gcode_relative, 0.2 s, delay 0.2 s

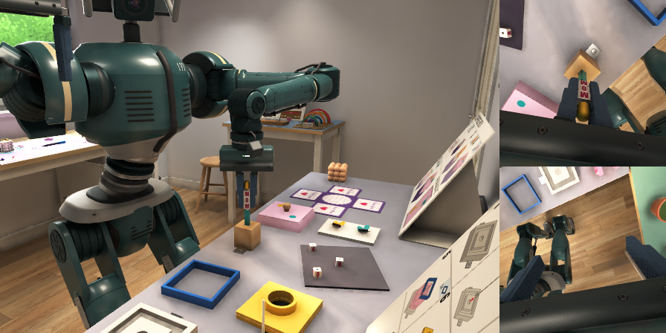R 254 -330 1196, 0 0 -100, 0 -100 0, 110. L 319 59 925, 1 0 -100, -81 -59 -1, 14. Base. Camera 780 -523 1199, -59 76 -26, 79 62 0

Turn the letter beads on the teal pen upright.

T2 G91 G1 X0.8 Y0.6 Z0.1 A0.4 B0.3 C-9.1 S10.8
